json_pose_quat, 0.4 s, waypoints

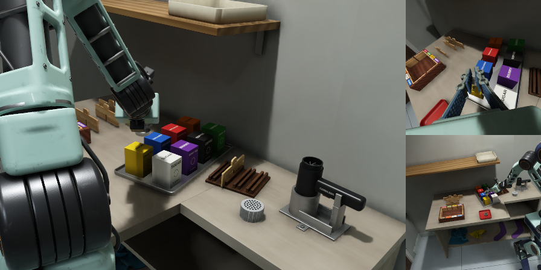R 525 347 158, 63 53 -56, 65 -76 1, 10. Base. Camera -168 -334 556, 75 52 -41, 59 -81 5
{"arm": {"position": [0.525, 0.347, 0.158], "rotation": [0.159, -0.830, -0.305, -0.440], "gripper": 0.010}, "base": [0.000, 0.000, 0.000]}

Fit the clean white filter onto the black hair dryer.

{"arm": {"position": [0.562, 0.203, 0.173], "rotation": [0.086, -0.869, -0.160, -0.461], "gripper": 0.000}}
